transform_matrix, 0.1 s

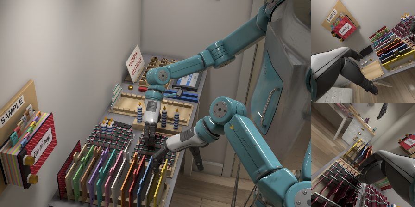R 463 -73 106, 4 15 -99, 26 95 15, 10, tips 15 34 124, 24 60 125, 7 59 125. L 391 230 266, 0 0 -100, -100 0 0, 96, tips 15 12 123, 21 -106 124, 4 -106 125. Base. Camera 480 1007 1016, -2 -82 -57, -100 0 3
right matrix: -0.964 0.262 0.036 0.463 0.264 0.953 0.151 -0.073 0.005 0.155 -0.988 0.106; gripper: 0.010; thumb: 0.015 0.034 0.124; index: 0.024 0.060 0.125; middle: 0.007 0.059 0.125
left matrix: 0.000 -1.000 -0.001 0.391 -1.000 0.000 0.000 0.230 0.000 0.001 -1.000 0.266; gripper: 0.096; thumb: 0.015 0.012 0.123; index: 0.021 -0.106 0.124; middle: 0.004 -0.106 0.125
base: 0.000 0.000 0.000

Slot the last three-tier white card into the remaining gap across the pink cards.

right matrix: -0.936 0.345 0.069 0.466 0.351 0.923 0.158 -0.082 -0.009 0.173 -0.985 0.130; gripper: 0.000; thumb: 0.016 0.039 0.123; index: 0.023 0.057 0.124; middle: 0.006 0.057 0.125
left matrix: 0.000 -1.000 0.000 0.390 -1.000 0.000 0.000 0.230 0.000 0.000 -1.000 0.267
